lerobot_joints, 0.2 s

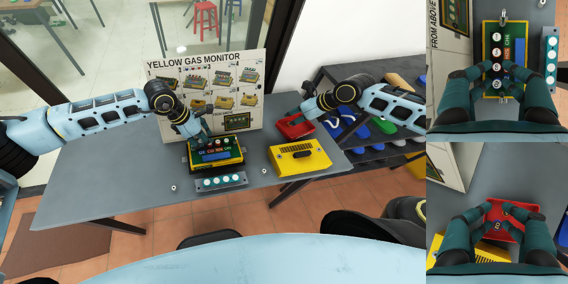R joints 59 89 -72 107 87 -51 87, 489 -405 80, 42 17 -89, 36 -93 0, 15, tips 19 -16 131, 19 15 131, -19 16 131, -19 -16 131. L joints 82 26 -91 99 -89 61 -110, 444 -49 94, 0 -45 -89, -100 1 0, 15, tips 19 15 131, 19 -15 131, -19 -16 131, -19 16 131. Torso joints 683. Base. Head -11 56. Camera 123 -15 551, 55 -11 -83, -19 -98 0
{"right_j1.pos": 58.9, "right_j2.pos": 88.7, "right_j3.pos": -71.6, "right_j4.pos": 107.2, "right_j5.pos": 86.9, "right_j6.pos": -51.0, "right_j7.pos": 87.4, "right_grip.pos": 13, "right_thumb_x.pos": 18.8, "right_thumb_y.pos": -15.5, "right_thumb_z.pos": 131.3, "right_index_x.pos": 18.6, "right_index_y.pos": 15.5, "right_index_z.pos": 130.9, "right_middle_x.pos": -18.6, "right_middle_y.pos": 16.3, "right_middle_z.pos": 131.3, "right_ring_x.pos": -18.6, "right_ring_y.pos": -16.1, "right_ring_z.pos": 130.9, "left_j1.pos": 82.1, "left_j2.pos": 26.5, "left_j3.pos": -91.5, "left_j4.pos": 98.8, "left_j5.pos": -88.7, "left_j6.pos": 60.6, "left_j7.pos": -110.4, "left_grip.pos": 13, "left_thumb_x.pos": 18.5, "left_thumb_y.pos": 15.4, "left_thumb_z.pos": 130.8, "left_index_x.pos": 18.6, "left_index_y.pos": -15.3, "left_index_z.pos": 130.8, "left_middle_x.pos": -18.6, "left_middle_y.pos": -16.2, "left_middle_z.pos": 131.1, "left_ring_x.pos": -18.6, "left_ring_y.pos": 16.2, "left_ring_z.pos": 130.9, "t1.pos": 683.3, "forward.pos": 0.0, "left.pos": 0.0, "turn_left.pos": 0.0, "pan.pos": -10.9, "tilt.pos": 56.0}

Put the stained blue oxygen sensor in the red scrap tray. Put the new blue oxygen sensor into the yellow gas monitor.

{"right_j1.pos": 58.0, "right_j2.pos": 89.1, "right_j3.pos": -71.8, "right_j4.pos": 104.2, "right_j5.pos": 85.2, "right_j6.pos": -49.7, "right_j7.pos": 92.3, "right_grip.pos": 13, "right_thumb_x.pos": 18.8, "right_thumb_y.pos": -16.1, "right_thumb_z.pos": 131.3, "right_index_x.pos": 18.6, "right_index_y.pos": 15.9, "right_index_z.pos": 131.0, "right_middle_x.pos": -18.6, "right_middle_y.pos": 11.9, "right_middle_z.pos": 130.0, "right_ring_x.pos": -18.6, "right_ring_y.pos": -11.6, "right_ring_z.pos": 129.5, "left_j1.pos": 81.9, "left_j2.pos": 26.5, "left_j3.pos": -91.6, "left_j4.pos": 98.7, "left_j5.pos": -88.9, "left_j6.pos": 60.4, "left_j7.pos": -110.3, "left_grip.pos": 13, "left_thumb_x.pos": 18.5, "left_thumb_y.pos": 15.3, "left_thumb_z.pos": 131.0, "left_index_x.pos": 18.6, "left_index_y.pos": -15.7, "left_index_z.pos": 131.0, "left_middle_x.pos": -18.6, "left_middle_y.pos": -12.1, "left_middle_z.pos": 130.0, "left_ring_x.pos": -18.6, "left_ring_y.pos": 12.9, "left_ring_z.pos": 130.1, "t1.pos": 683.3, "forward.pos": 0.0, "left.pos": -0.1, "turn_left.pos": 0.0, "pan.pos": -11.0, "tilt.pos": 56.0}
